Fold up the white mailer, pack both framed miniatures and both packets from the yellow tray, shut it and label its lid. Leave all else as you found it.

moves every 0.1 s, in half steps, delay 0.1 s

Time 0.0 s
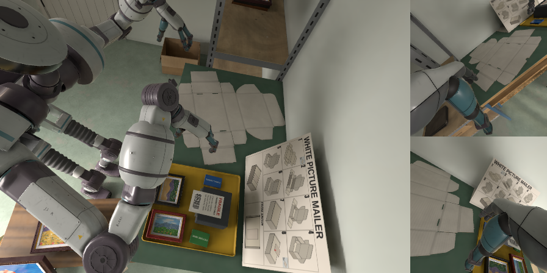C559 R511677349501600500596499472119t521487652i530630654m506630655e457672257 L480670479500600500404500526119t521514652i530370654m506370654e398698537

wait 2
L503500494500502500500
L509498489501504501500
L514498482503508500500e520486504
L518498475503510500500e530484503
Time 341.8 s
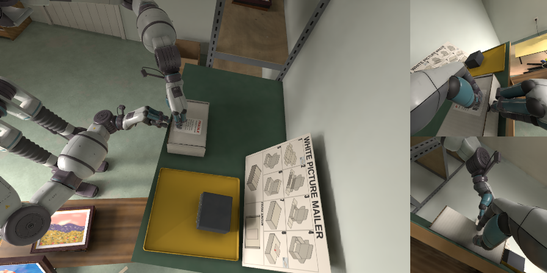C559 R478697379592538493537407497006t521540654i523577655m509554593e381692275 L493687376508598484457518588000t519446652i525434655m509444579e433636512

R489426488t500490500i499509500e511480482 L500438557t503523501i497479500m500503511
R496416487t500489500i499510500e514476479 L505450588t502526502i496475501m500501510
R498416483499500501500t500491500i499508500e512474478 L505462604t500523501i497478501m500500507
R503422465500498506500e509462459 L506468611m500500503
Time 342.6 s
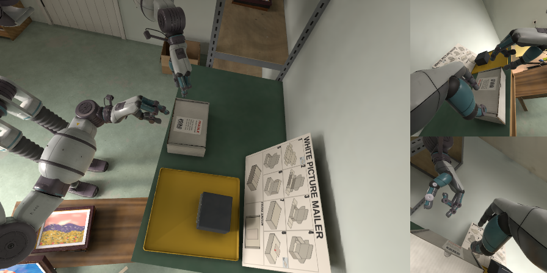C559 R477669367590544496544410499030t521523654i522593655m509554593e382679259 L494668408508598484457518588030t521477653i522407654m509446593e415622533

R509470394500490524500e452394395 L507470602
R510470396500490524500e448386401 L504482567
R510472396499490525500e440382408
R512470394499490525500e436380418 L500502500
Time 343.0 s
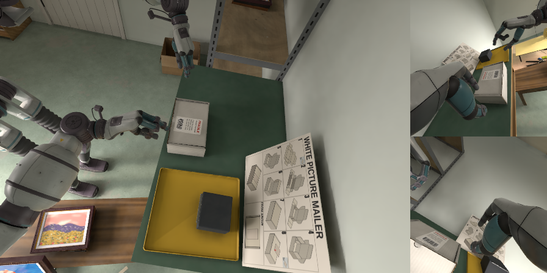C559 R478664346581559502559419503030t521523654i522593655m509554593e373658238 L495662428508598484457518588031t521477653i522406654m509445593e404617542

R511474400500490524500e434388431
R507482437501492516500
R502492476501496507500
R500498500
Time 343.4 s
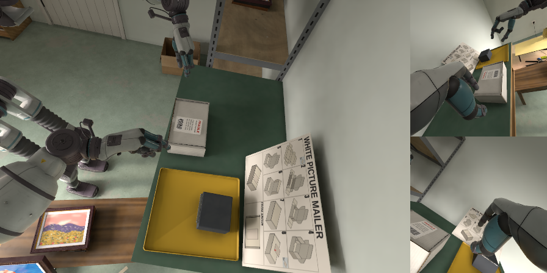C559 R479659327571570507570429507030t521523654i522593655m509554593e361637224 L495662427508598484457518588031t521477653i522406654m509445593e404617542

hold
hold
hold
hold
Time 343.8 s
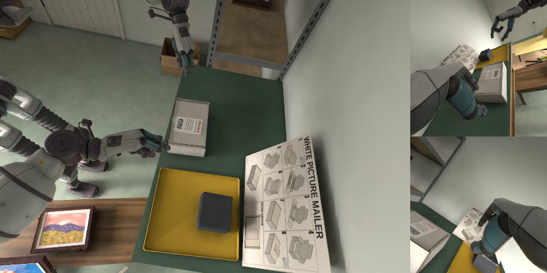C559 R479659327570571507571429507031t521523654i522593655m509554593e360636224 L495662428507598484457518588031t521477653i522406654m509445593e404617542

R499502499 L499500499
hold
hold
hold
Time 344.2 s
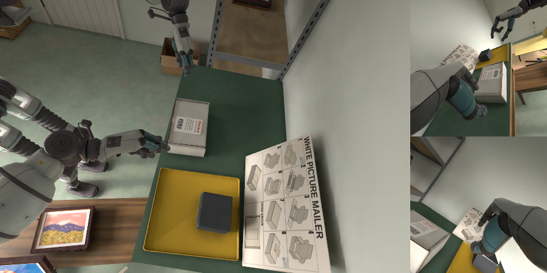C559 R479659327570571507570429507031t521523654i522593655m509554593e360636224 L495662427508598484457517588031t521477653i522406654m509445593e404617542

hold
hold
hold
hold
